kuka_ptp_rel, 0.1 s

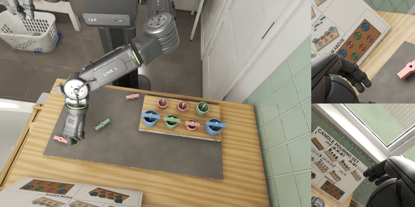R joints 162 5 -125 71 123 -81 62, 492 -26 508, 10 -6 -99, 97 -23 11, 81, tips 13 -10 103, 18 89 104, 3 90 105, -11 90 102, -24 88 86. L joints 100 5 -111 76 70 -52 64, 603 -77 88, 0 1 -100, -95 33 1, 21, tips 12 -22 105, 20 -56 105, 5 -57 105, -9 -33 55, -18 -33 50. Torso joints 705. Base. Camera 822 157 713, -48 7 -87, 3 100 6

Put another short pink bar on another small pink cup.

L: PTP_REL {A1 -2.32, A2 -2.36, A3 1.32, A4 -3.50, A5 -1.32, A6 -0.52, A7 -0.91}
L: GRIP(21.6)
